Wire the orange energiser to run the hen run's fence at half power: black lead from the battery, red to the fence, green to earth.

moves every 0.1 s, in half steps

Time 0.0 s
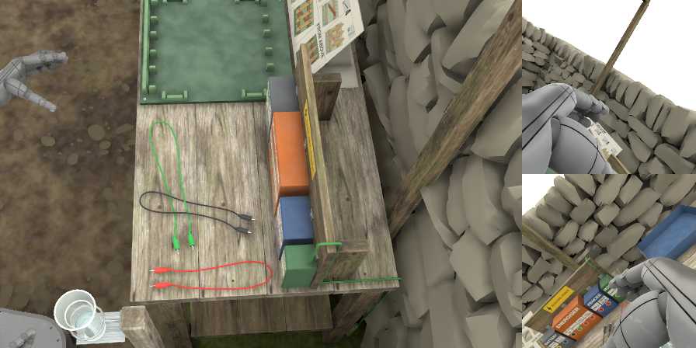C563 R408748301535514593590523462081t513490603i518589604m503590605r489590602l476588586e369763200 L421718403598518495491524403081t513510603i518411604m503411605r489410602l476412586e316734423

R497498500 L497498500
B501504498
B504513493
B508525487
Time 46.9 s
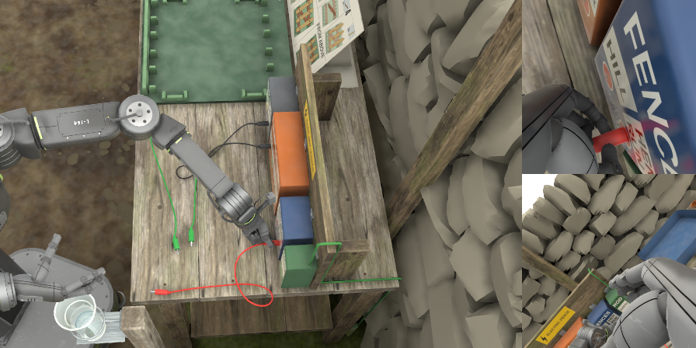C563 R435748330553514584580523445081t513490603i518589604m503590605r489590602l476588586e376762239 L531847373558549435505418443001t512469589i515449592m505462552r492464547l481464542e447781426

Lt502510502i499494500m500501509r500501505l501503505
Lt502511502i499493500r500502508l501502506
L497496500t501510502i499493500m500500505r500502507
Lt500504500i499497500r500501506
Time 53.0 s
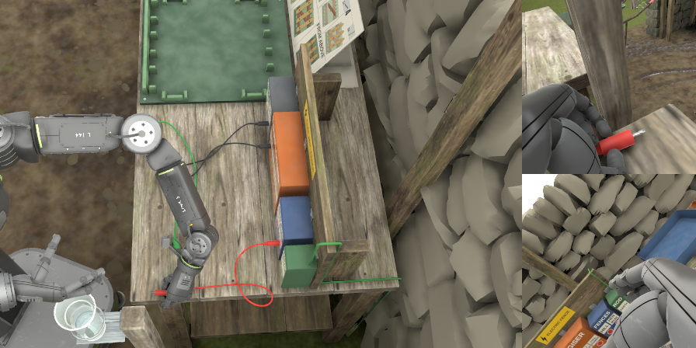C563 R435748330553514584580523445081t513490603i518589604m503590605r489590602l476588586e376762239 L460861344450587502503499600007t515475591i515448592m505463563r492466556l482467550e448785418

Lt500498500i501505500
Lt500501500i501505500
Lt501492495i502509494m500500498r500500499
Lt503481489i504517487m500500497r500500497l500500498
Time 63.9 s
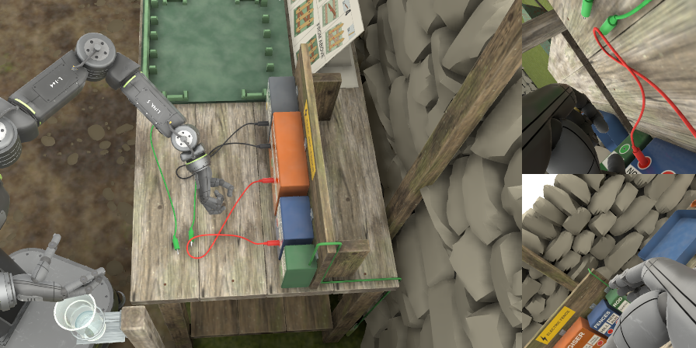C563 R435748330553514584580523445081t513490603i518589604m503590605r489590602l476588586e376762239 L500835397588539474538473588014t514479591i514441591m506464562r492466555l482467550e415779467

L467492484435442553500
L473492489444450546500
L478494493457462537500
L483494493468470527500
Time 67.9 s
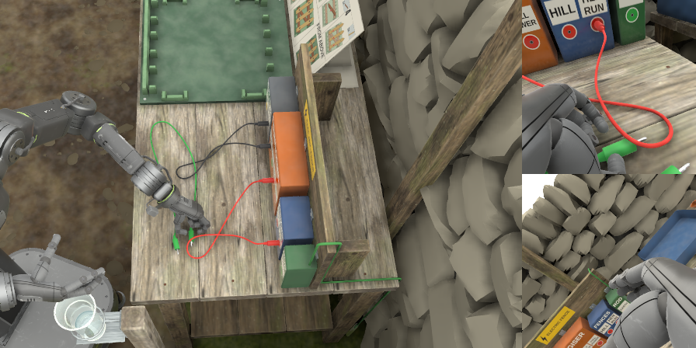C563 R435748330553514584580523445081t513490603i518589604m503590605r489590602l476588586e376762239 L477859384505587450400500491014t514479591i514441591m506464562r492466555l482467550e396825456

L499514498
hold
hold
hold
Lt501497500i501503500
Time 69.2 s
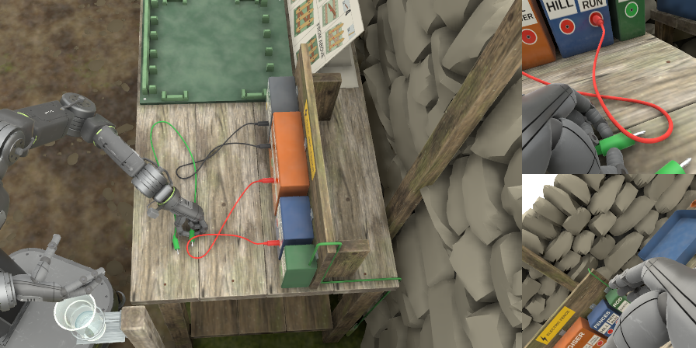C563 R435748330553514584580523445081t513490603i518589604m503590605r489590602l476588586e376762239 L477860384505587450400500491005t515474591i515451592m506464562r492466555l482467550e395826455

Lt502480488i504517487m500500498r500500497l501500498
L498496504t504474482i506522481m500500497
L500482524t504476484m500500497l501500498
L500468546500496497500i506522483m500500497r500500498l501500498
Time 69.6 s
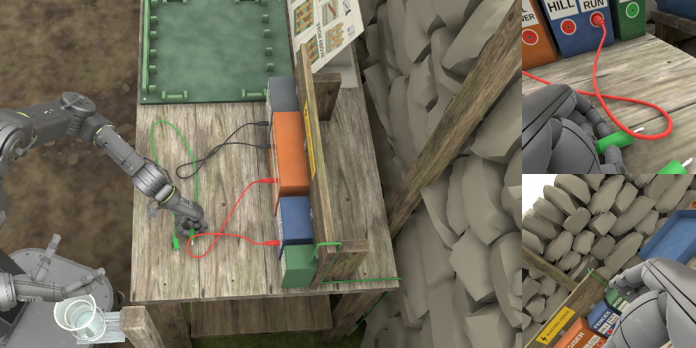C563 R435748330553514584580523445081t513490603i518589604m503590605r489590602l476588586e376762239 L477860385505587450400500491002t515472590i515452591m506464559r492466552l483467548e395825456

L502464555504480485500t503480488i505519486m500500497r500500498
L503468554505464472500t502485492i504516490r500500498l500500498
L508472550508452465500i503515490m500500497r500500498l500500498
L511472551506446464500t502483490i504518488r500500498
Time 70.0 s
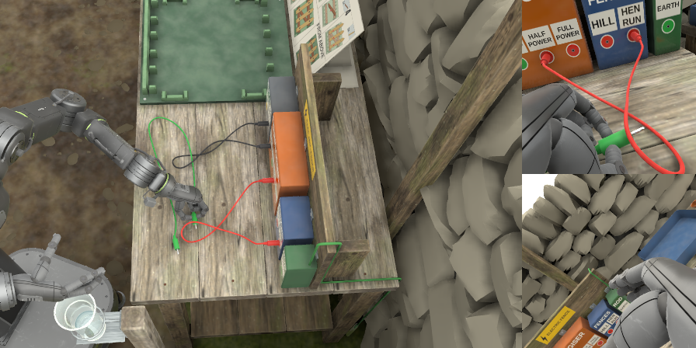C563 R435748330553514584580523445081t513490603i518589604m503590605r489590602l476588586e376762239 L478855394520586454403510478002t515472590i515451592m506464556r492466550l483467546e387827457

L517474552504442468500t503481488i505520486m500500498r500499498l500500498
L522476553504440471500t503478486i505522483m500499498r500499498l500499498e462566421
L528480554502436474500t504476483i506523480e482562415
L532480553500436478500t504473480i506525478r500499499
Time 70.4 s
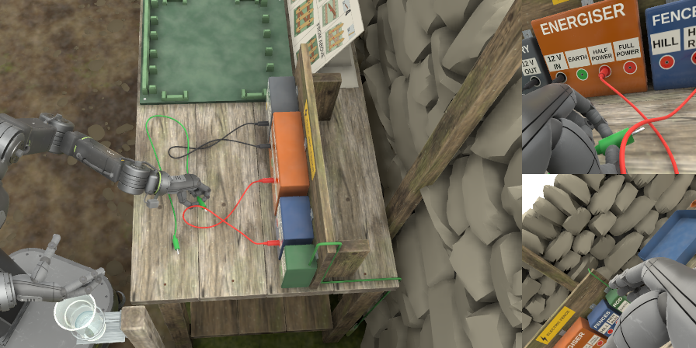C563 R435748330553514584580523445081t513490603i518589604m503590605r489590602l476588586e376762239 L484850405552580471423530444002t515472590i515452592m506463553r492466548l482466543e380838445

L538482554499434484500m500499500l500499499
L543482555496434488500
L551484555494432492500e556534385
L555484554493434497500e571526368
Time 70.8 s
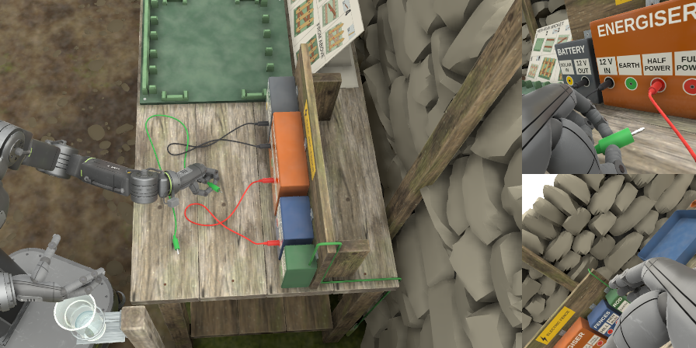C563 R435748330553514584580523445081t513490603i518589604m503590605r489590602l476588586e376762239 L492847416566575492453533418002t515471590i515451592m506462553r492465547l482466543e385846429

L558488552492434506500e589510365
L563492551491436511500e609488387
L570494551490436517500e628464396
L576496549489440522500e639440391
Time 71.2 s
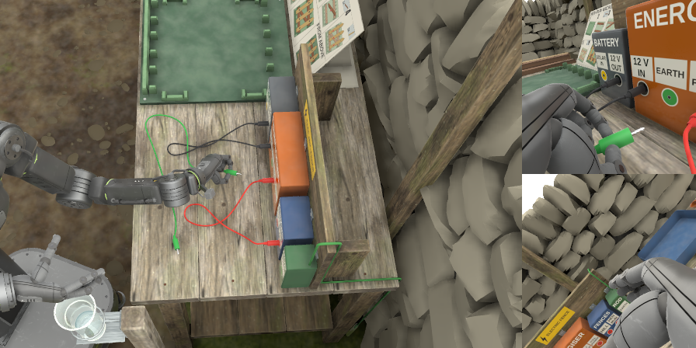C563 R435748330553514584580523445081t513490603i518589604m503590605r489590602l476588586e376762239 L503846427561578513486527405002t515471590i515451592m506462553r492465547l482466543e402845408

L572500540491450528500e634424395
L564504526492462530500e620414417
L551506513494478523500e590424444
L539506507498488514500e562440467
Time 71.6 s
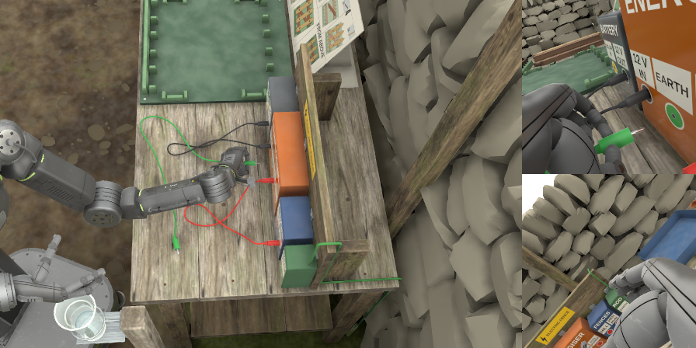C563 R435748330553514584580523445081t513490603i518589604m503590605r489590602l476588586e376762239 L514847433542588522507521403002t515471590i515451592m506462553r492465547l482466543e423832393

L523504501
L510500498500498503500
Lt504475481i506525479r499499499l500499500
Lt503479486i505522484m500500499
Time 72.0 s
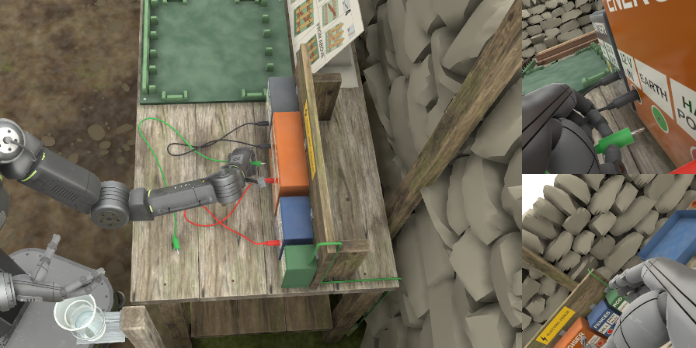C563 R435748330553514584580523445081t513490603i518589604m503590605r489590602l476588586e376762239 L517848434539589523509521403002t515471590i515451592m506462553r492465547l482466543e427828391

Lt502483490i504519488m500500498r500499499l500499499
L500496500t502486493i503515491r500499499
L508494501502498499500t502486492m499500500
L518494502m500500501e521476495
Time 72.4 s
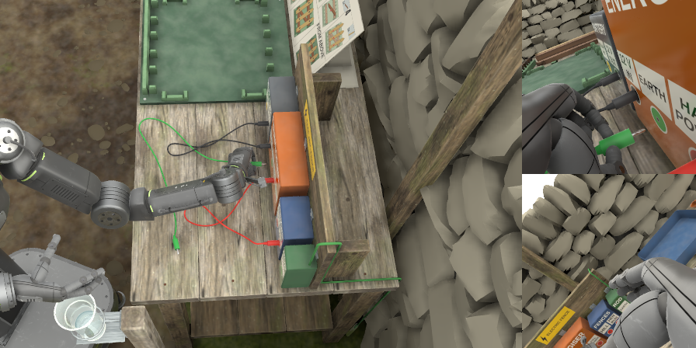C563 R435748330553514584580523445081t513490603i518589604m503590605r489590602l476588586e376762239 L518848433539589523509521403003t515472591i515452593m505462551r491463546l481464542e428827391

L520494501500498497500e521474492
L514496500e518478490
L507498500
L506498501
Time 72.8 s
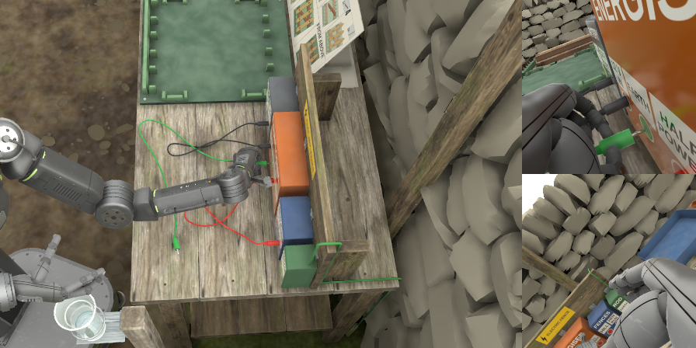C563 R435748330553514584580523445081t513490603i518589604m503590605r489590602l476588586e376762239 L521847434539589524510521403003t515472591i516452592m506462552r491463546l481464542e431824390

L506498501
L507498503
L506498501t503482490i504517488r500500501l500501501
Lt504480488i504519486
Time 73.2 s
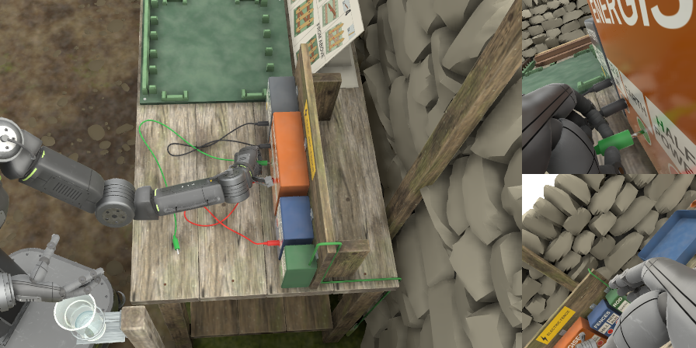C563 R434748330553514584581523445081t513490603i518589604m503590605r489590602l476588586e376762239 L521847434540589524510521403003t513472590i515452592m506462552r491463546l481464542e432823390

Lt504479487i505520485
Lt504477484i505522482
Lt504474482i506524480
L499498498t505472480i507526477
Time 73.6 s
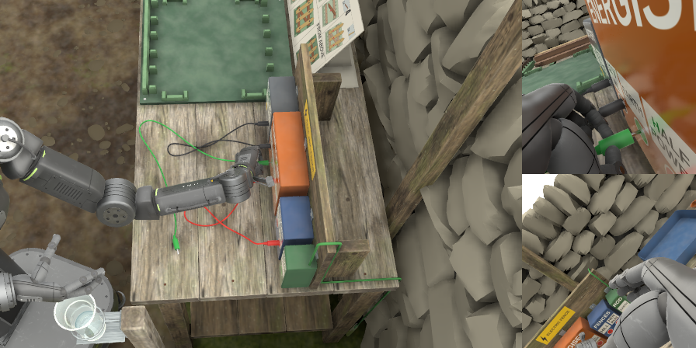C563 R435748330553514584580523445081t513490603i518589604m503590605r489590602l476588586e376762239 L522847434540589524510521403003t514472590i515452592m506462552r492463547l481465543e432822391

L503498498501502494500
L508498497501502487500t505473479
L510500498502504482500i507527476
L512502496502504479500
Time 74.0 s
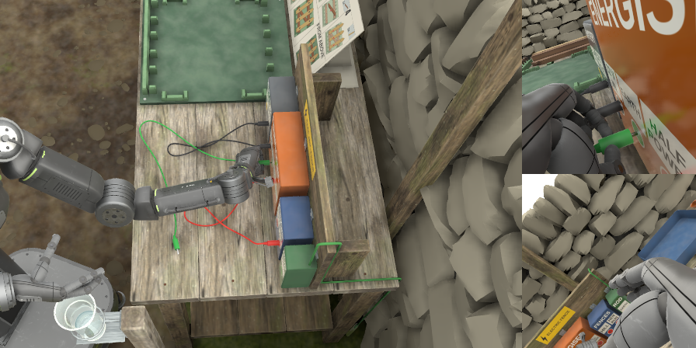C563 R435748330553514584580523445081t513490603i518589604m503590605r489590602l476588586e376762239 L523847434545586524511521403002t514470591i515450593m506462552r492463547l481465543e431823391

L512500496502504482500
L513498498
L516498499t506475481i508528475
L519498499
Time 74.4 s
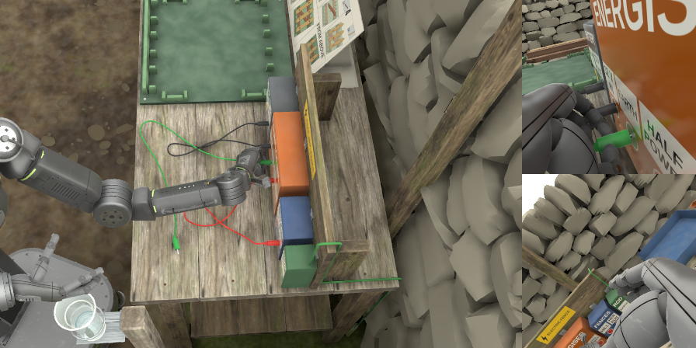C563 R434748330553514584581523445081t513490603i518589604m503590605r489590602l476588586e376762239 L525847434552582524511521403001t513469590i515449593m506462552r492463547l481465543e430825391

L519498499500502500500
L519496499
L522498500
hold
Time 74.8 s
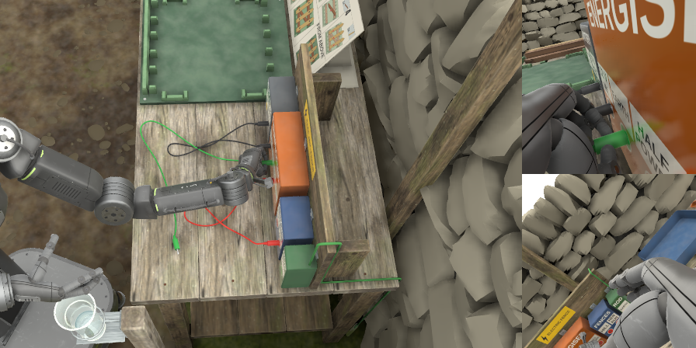C563 R434747330553514584581523445081t513490603i518589604m503590605r489590602l476588586e376762239 L526847434552582524511521403001t510469589i515449593m506462552r492463547l481465543e431823392

hold
hold
L500498500
L489498498
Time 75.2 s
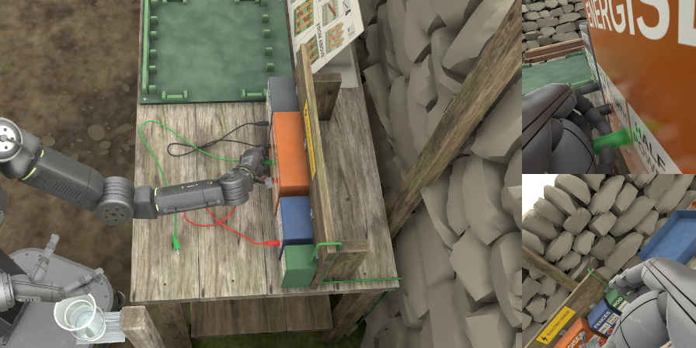C563 R434748330553514584580523445081t513490603i518589604m503590605r489590602l476588586e376762239 L526847433552582524511521403001t510468589i515448593m506462552r492463547l481465543e431823392

L487498499
hold
L492496499
L493496497
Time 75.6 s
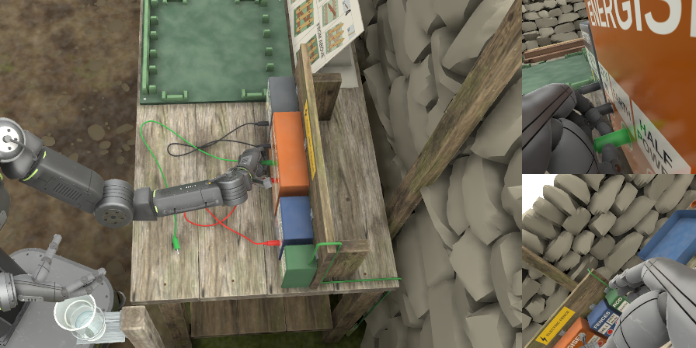C563 R435748330553514584580523445081t513490603i518589604m503590605r489590602l476588586e376762239 L526847433552582523510521403001t513469590i515449593m506462552r492463547l481465543e430825391

hold
hold
hold
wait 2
Lt504481488i505523485
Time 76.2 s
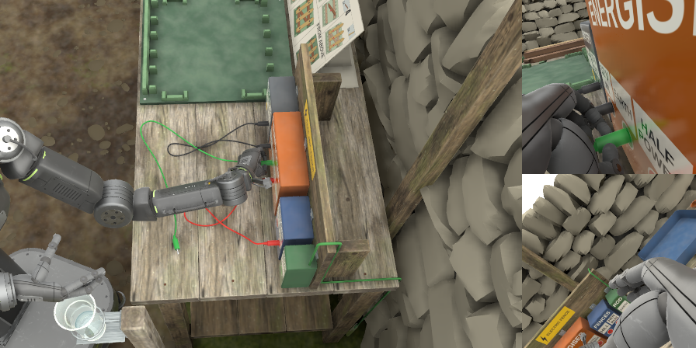C563 R435748330553514584580523445081t513490603i518589604m503590605r489590602l476588586e376762239 L526847433552582523510521403001t513469590i515449593m506462552r492463547l481465543e430825391

Lt501494497i501508497
Lt500501500i500499500
Li500498500
Lt501502499i500498499
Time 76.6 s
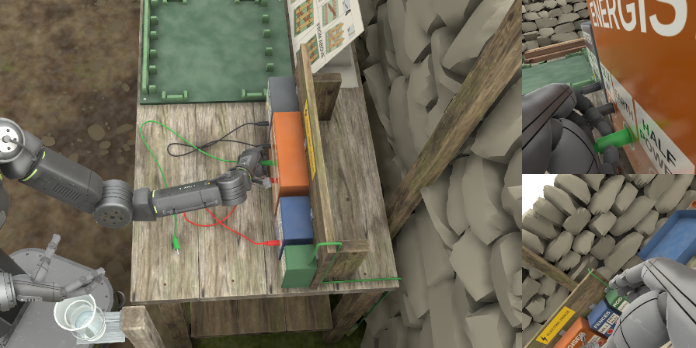C563 R435748330553514584580523445081t513490603i518589604m503590605r489590602l476588586e376762239 L525847433552582523510521403004t512470590i515447594m506462552r492463547l481465543e429825391

Lt501502499i500498499
Lt500507500i499495499m500501502r500500501l500500501
Lt500508501i499493499m500501505r500501502l501501503
Li500496499r500502505l501501505
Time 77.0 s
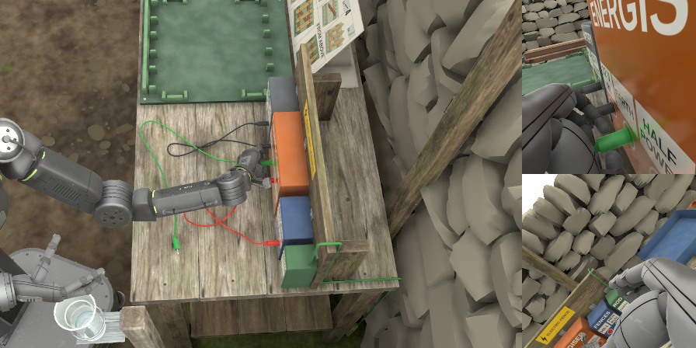C563 R435748330553514584580523445081t513490603i518589604m503590605r489590602l476588586e376762239 L525847433552582523510521403013t513477590i514441592m506463555r492464549l482466544e429825391

Lt501503500i500499499m500500505r500501503l501501503
L494488499500500497500t501502500i500501499m500500505r500501505
L488450494503502491500i500501500m500500505r500501504l500500501
L484408487506504481500l500500502
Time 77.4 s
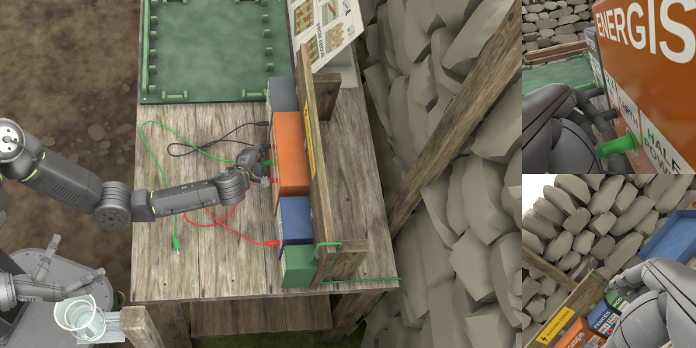C563 R435748330553514584580523445081t513490603i518589604m503590605r489590602l476588586e376762239 L524842433555580524510522403015t514479590i514441592m506463562r492466554l482467547e429826390

L493374490510508466500
L504362492514512454500
L510356490518518446500l500500501e489518522
L506354481520522445500e488526560
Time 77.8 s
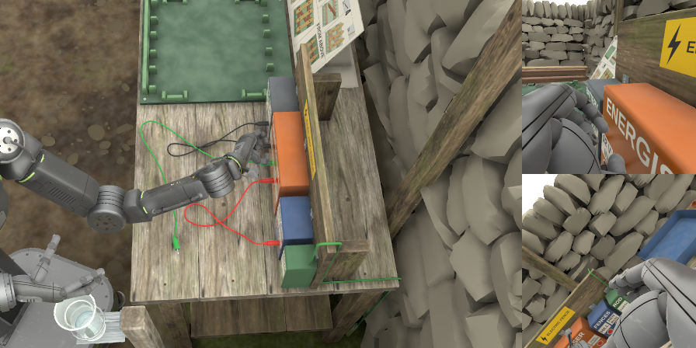C563 R435748330553514584580523445081t513490603i518589604m503590605r489590602l476588586e376762239 L526818431576561525509527404015t514480590i514441592m506463562r492466555l482467549e426828389

L497356468523528445500e485528594
L487364450522534448500e483524597
L476376434525540451500e477522575
L466390419525546456500e471524539
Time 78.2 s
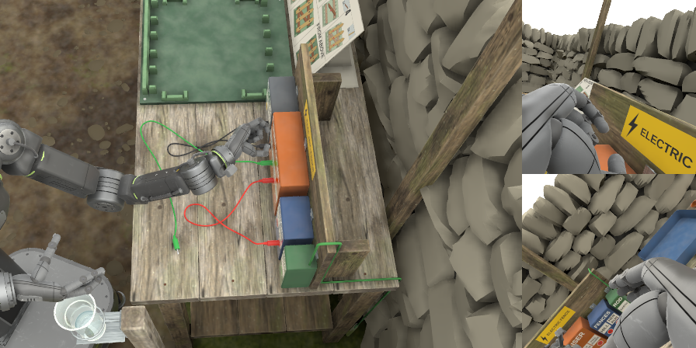C563 R435748330553514584580523445081t513490603i518589604m503590605r489590602l476588586e376762239 L524794422594532514500539408015t514480590i514441592m506463562r492466555l482467549e423833403

L456406406529550461500
L448424397529554468500
L439450391530556477500
L432476389531558485500e454522566
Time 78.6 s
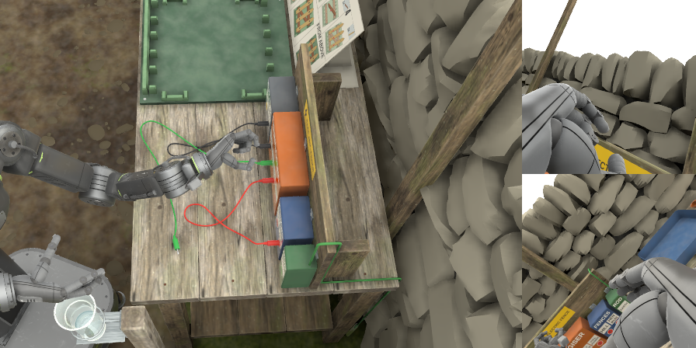C563 R435748330553514584580523445081t513490603i518589604m503590605r489590602l476588586e376762239 L517782405598516491483554417015t514480590i514441592m506463562r492466555l482467549e416838409

L428508389534558496500e451516583
L427536395533558506500e453506596
L425564406533556519500e453496604
L425586421531552530500e455486607
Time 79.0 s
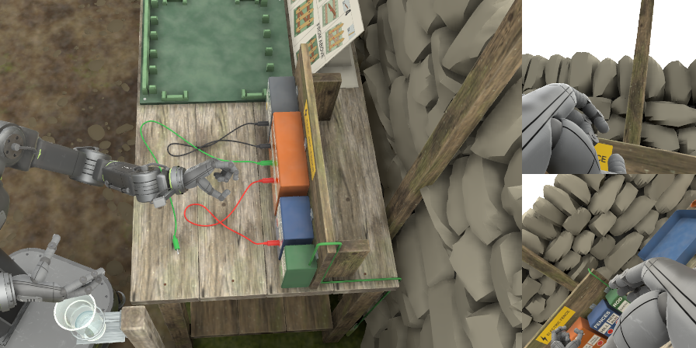C563 R435748330553514584581523445081t513490603i518589604m503590605r489590602l476588586e376762239 L504786386590522462458567439015t514480590i514441592m506463562r492466555l482467549e408840424

L424604441529546538500e457476606
L425616459528540547500e460468601
L425624477524532552500e463464594
L425626494521526558500e466460584
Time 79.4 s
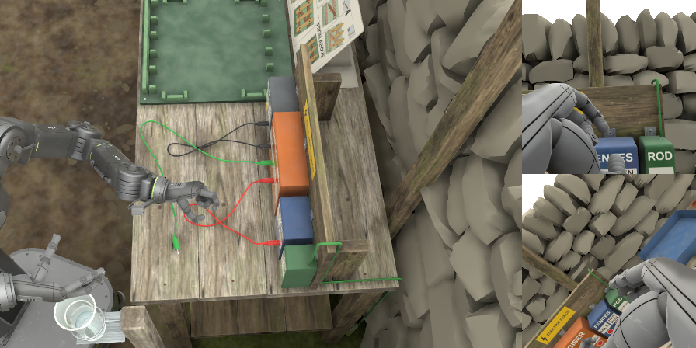C563 R435748330553514584580523445081t513490603i518589604m503590605r489590602l476588586e376762239 L489809376566554448426558466015t514480590i514441592m506463562r492466555l482467549e400836441

L425626508516518562500e468458576
L424624521516512565500e469458568
L422618532512506567500e473456563
L423610539510502566500e481450560
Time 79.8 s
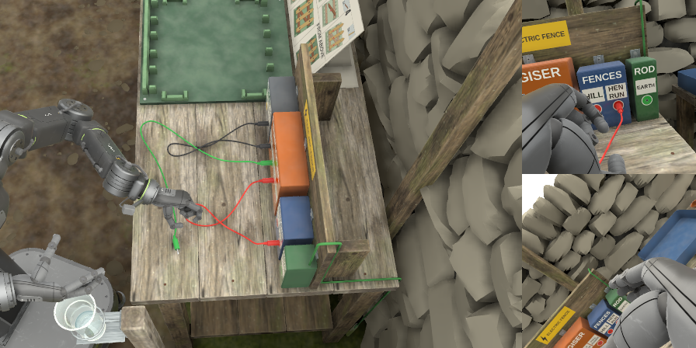C563 R435748330553514584580523445081t513490603i518589604m503590605r489590602l476588586e376762239 L475832380537578449407528475015t514480590i514441592m506463562r492466555l482467549e393829453

L431592541507496559500e487456551
L444572534504494548500e490468534
L462554522502494535500
L477540509502498520500
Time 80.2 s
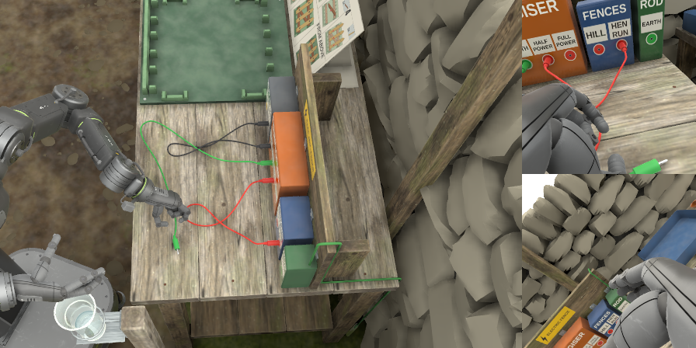C563 R435748330553514584580523445081t513490603i518589604m503590605r489590602l476588586e376762239 L465845385516586452404502473015t514480590i514441592m506463562r492466555l482467549e391823460

L488524501
L494510499501500504500
hold
L497498500
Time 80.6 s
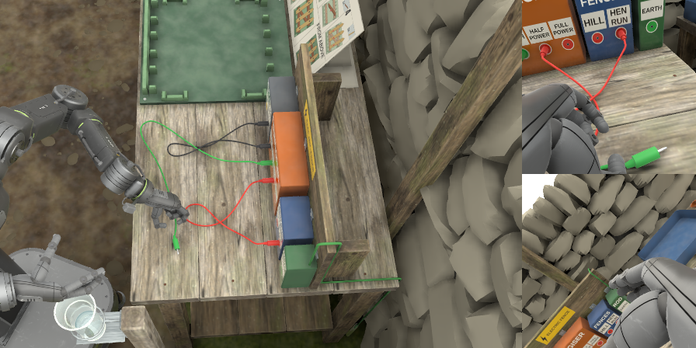C563 R435748330553514584580523445081t513490603i518589604m503590605r489590602l476588586e376762239 L464847386513587452404499472015t514480590i514441592m506463562r492466555l482467549e390824460

hold
L499500496
L505512482
L510528469
L512542465500500497500
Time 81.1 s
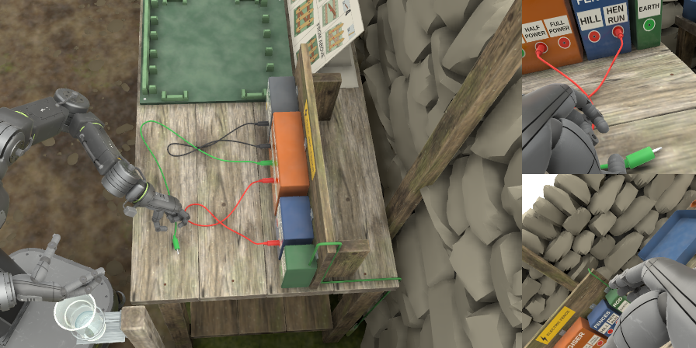C563 R435748330553514584580523445081t513490603i518589604m503590605r489590602l476588586e376762239 L465849383513587452404499472015t514480590i514441592m506463562r492466555l482467549e391826457

L508548470
L505546479
L500540490500498500500
L499530496
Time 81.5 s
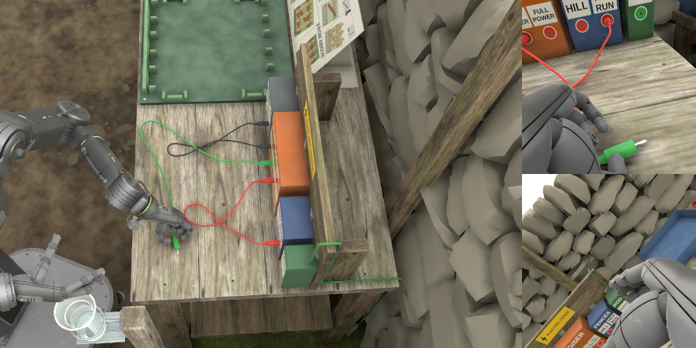C563 R435748330553514584580523445081t513490603i518589604m503590605r489590602l476588586e376762239 L467857379514587452404500472015t514480590i514441592m506463562r492466555l482467549e390831452

L499522498
hold
hold
L498500501
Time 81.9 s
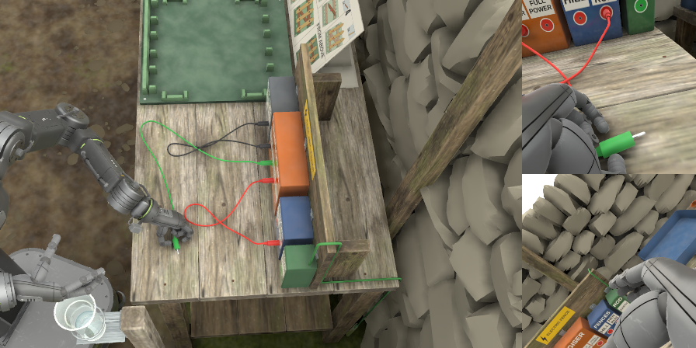C563 R435748330553514584580523445081t513490603i518589604m503590605r489590602l476588586e376762239 L467860379514587452404500472015t514480590i514441592m506463562r492466555l482467549e389832451

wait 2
Lt500497500i500504500l501501501
Lt501495500i501505500
Li501505500
Lt500497500i500505500
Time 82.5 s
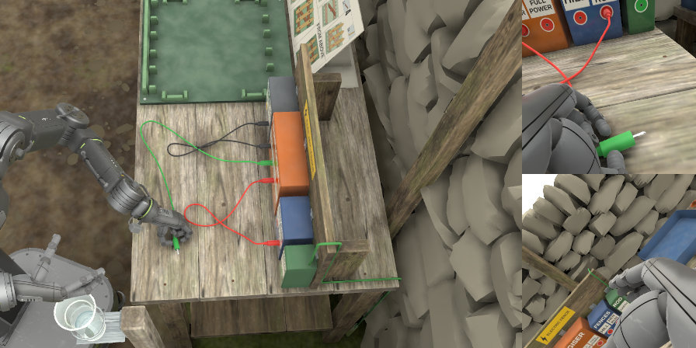C563 R435748330553514584580523445081t513490603i518589604m503590605r489590602l476588586e376762239 L467860379514587452404500472009t515476590i515446592m506463562r492466555l482468550e389832451

Li500505500
Lt500498500i501505500
Lt500498500i501505500
Lt500501500i500501500
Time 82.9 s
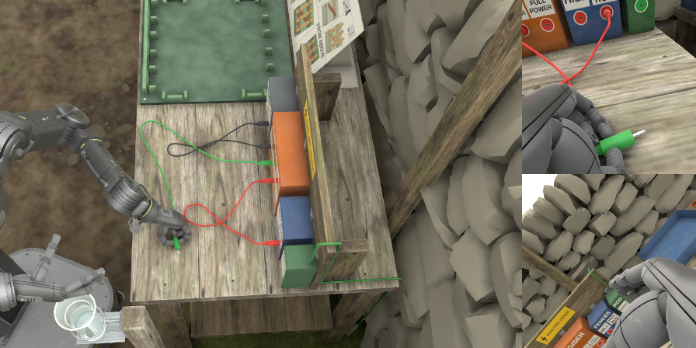C563 R435748330553514584580523445081t513490603i518589604m503590605r489590602l476588586e376762239 L467860379514587452404500472005t515474591i515451592m506463562r492466555l482468550e389832451

Lt501490495i502511493m500500499r500500499l500499499
Lt503479487i504519485m500500497r500500497l500500498
L499494498t504474482i506522480
L505474497497498502500m500500497l501500498
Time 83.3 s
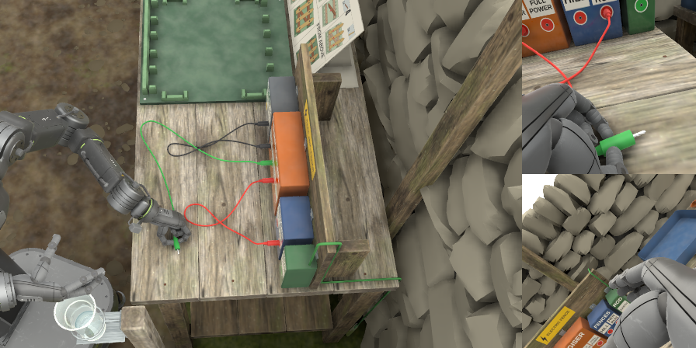C563 R435748330553514584580523445081t513490603i518589604m503590605r489590602l476588586e376762239 L467860379514587452404500472003t515473590i516452592m506463560r492466553l482467549e389832451

L514452492491494509500t503475483i505523481m500500497r500500498l501499498e533494494
L527446486479484519500t502480488i504520486r500500498e545500481
L538450481469474529500t502484491i504516489m500500497r500500498l500500498e559498473
L549458476464466535500t501486492i503515490r500500498l500500498e573492471
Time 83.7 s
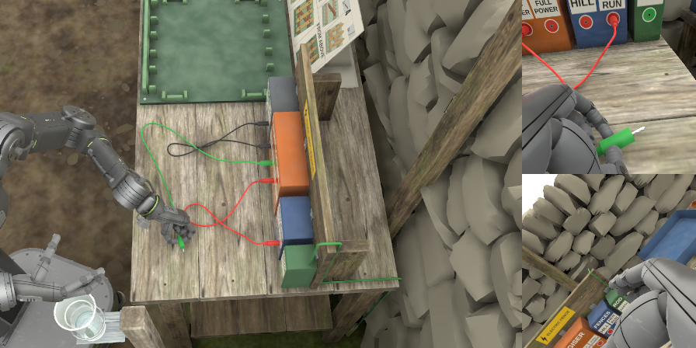C563 R435748330553514584580523445081t513490603i518589604m503590605r489590602l476588586e376762239 L471852376510582444407488464002t515472590i515452592m506463557r492466551l483467546e396832448

L558462472463464538500t502483490i504517488m500500498r500500498e584482471
L568468468464462540500t502481488i504519486m500500498r500500498l500500498e589476463
L576472462466458538500t502478486i505521483m500500498r500499498e590474454
L582478457469456539500t503476483i506523480l500499499e590472444
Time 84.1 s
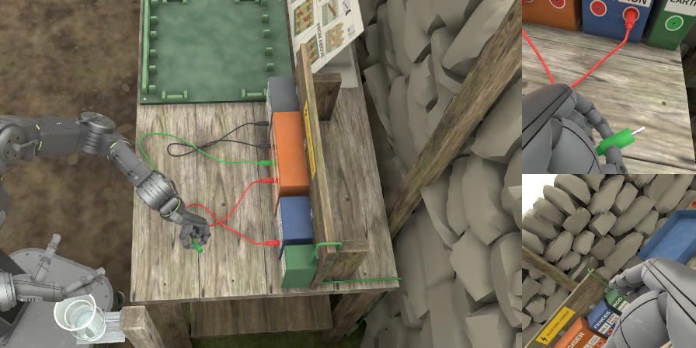C563 R435748330553514584580523445081t513490603i518589604m503590605r489590602l476588586e376762239 L481847371507572431421461452002t515472590i515452592m506463554r492466549l482467544e411828442

L587482457472452537500t503474481i506525478m500499499l500499499e590466440
L588486455474450536500t504474481r499499499e586460438
L590492457477448533500l500499499e580458432
L586498459480446531500r500499499e572460428
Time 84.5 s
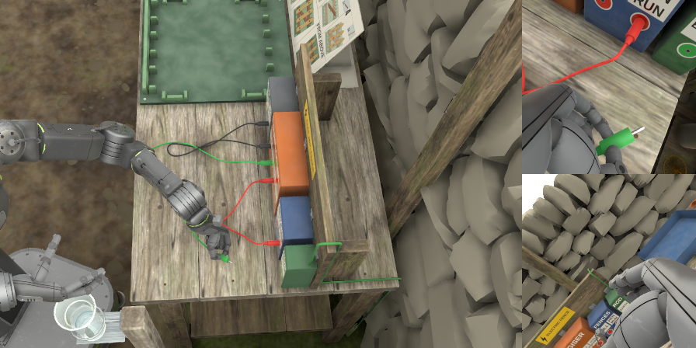C563 R435748330553514584580523445081t513490603i518589604m503590605r489590602l476588586e376762239 L497844363513561422449436442003t515472591i515452592m506462553r491465547l482466543e426822431

L584502463481444528500e565458428
L578506468483442524500e555456432
L571508472483440521500e547456438
L557510480487446516500e535464446
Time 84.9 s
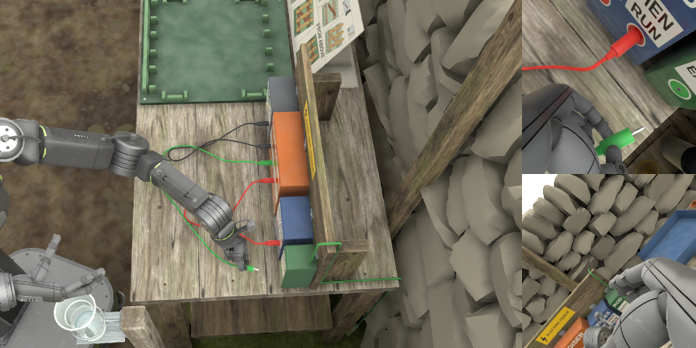C563 R435748330553514584580523445081t513490603i518589604m503590605r489590602l476588586e376762239 L514845356532555423487422439003t515472591i515452592m506462553r492464547l482465543e437814420

L542510487489454512500e524476454
L534510493493470507500
L527508496495482503500
L516506499t503479485i506522482m500500499
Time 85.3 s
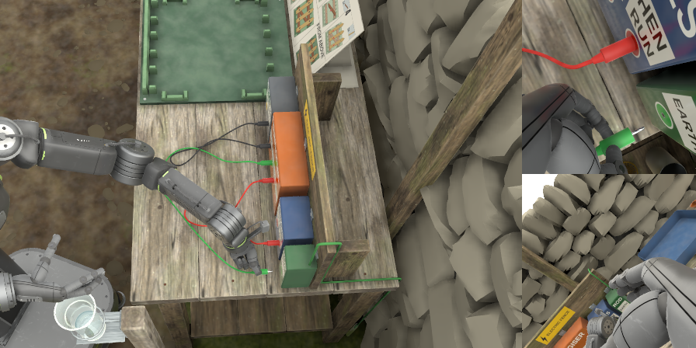C563 R435748330553514584580523445081t513490603i518589604m503590605r489590602l476588586e376762239 L522847354545553428505418443003t515472591i515452592m506462553r492464547l482465543e440811413

L507502500t502483489i504519486m500500498r499499499l500499499
Lt501487492i503515490
Lt501488493i503514491
Lm500500501l500501500
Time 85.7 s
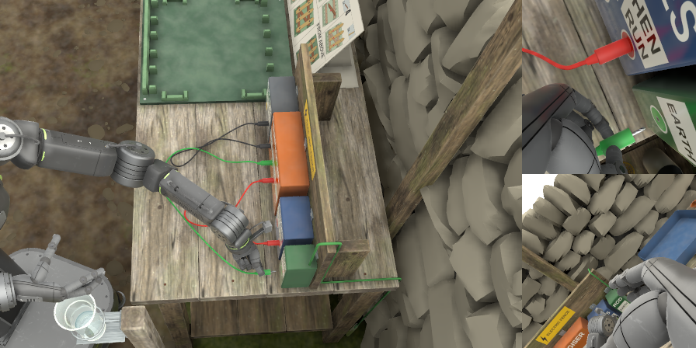C563 R435748330553514584580523445081t513490603i518589604m503590605r489590602l476588586e376762239 L523847354546553428505418443003t515472590i516452592m506462551r491463546l481464542e441811411

L498498501502500499500
L508498504500500497500
L515496507502502496500
L515498507r500500501l501500501
